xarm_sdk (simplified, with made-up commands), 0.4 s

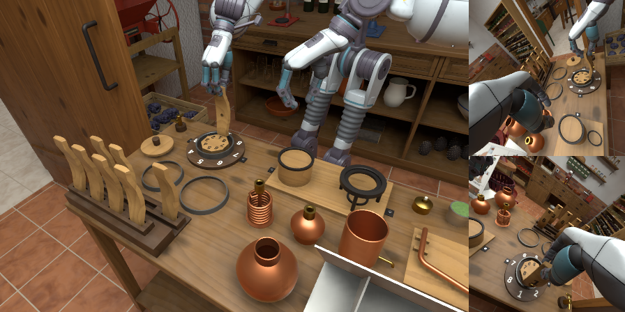R 520 -84 219, 1 0 -100, 94 33 1, 9, tips 22 44 153, 29 73 155, 6 74 154. L 475 210 284, 0 0 -100, -87 50 0, 25, tips 21 -36 153, 30 -81 155, 6 -80 155. Base. Camera 996 644 654, -44 -63 -64, -79 61 -6
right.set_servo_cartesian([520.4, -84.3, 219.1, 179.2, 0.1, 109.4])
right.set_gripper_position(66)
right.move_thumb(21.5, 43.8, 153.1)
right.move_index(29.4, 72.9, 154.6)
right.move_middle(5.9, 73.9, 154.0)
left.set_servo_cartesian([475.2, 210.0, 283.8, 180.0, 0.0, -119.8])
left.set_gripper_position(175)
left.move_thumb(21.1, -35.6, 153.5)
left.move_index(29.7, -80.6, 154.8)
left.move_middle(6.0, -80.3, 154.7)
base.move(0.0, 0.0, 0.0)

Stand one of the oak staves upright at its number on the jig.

right.set_servo_cartesian([519.7, -84.7, 213.6, 178.9, -0.1, 109.4])
right.set_gripper_position(0)
right.move_thumb(23.5, 59.9, 148.1)
right.move_index(29.7, 62.3, 151.5)
right.move_middle(6.2, 68.4, 151.5)
left.set_servo_cartesian([475.2, 210.3, 283.8, 180.0, 0.1, -119.8])
left.set_gripper_position(177)
left.move_thumb(20.9, -34.9, 153.3)
left.move_index(29.7, -80.8, 154.9)
left.move_middle(6.0, -80.4, 155.0)
base.move(0.1, 0.1, 0.0)
